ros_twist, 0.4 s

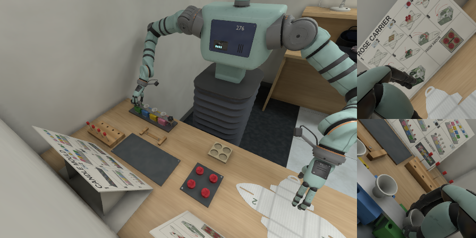R 290 -434 866, 7 -7 -100, 100 -3 7, 11, tips 13 27 104, 21 50 105, 5 51 105. L 449 400 982, 0 0 -100, -100 0 0, 81, tips 13 10 103, 18 -89 104, 3 -89 105. Base. Camera 813 236 1467, -60 -43 -67, -56 83 -3

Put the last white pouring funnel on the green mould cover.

right_twist: {linear: {x: 0.000, y: 0.000, z: 0.000}, angular: {x: 0.00, y: 0.00, z: 0.00}}
right_gripper: {position: 0.012}
right_thumb: {thumb_x: -0.006, thumb_y: -0.038, thumb_z: 0.010}
right_index: {index_x: 0.004, index_y: 0.023, index_z: 0.007}
right_middle: {middle_x: 0.001, middle_y: 0.015, middle_z: 0.005}
left_twist: {linear: {x: 0.000, y: 0.000, z: 0.000}, angular: {x: 0.00, y: 0.00, z: 0.00}}
left_gripper: {position: 0.081}
left_thumb: {thumb_x: 0.000, thumb_y: 0.000, thumb_z: 0.000}
left_index: {index_x: 0.000, index_y: 0.000, index_z: 0.000}
left_middle: {middle_x: 0.000, middle_y: 0.000, middle_z: 0.000}
cmd_vel: {linear: {x: 0.000, y: 0.000}, angular: {z: 0.000}}
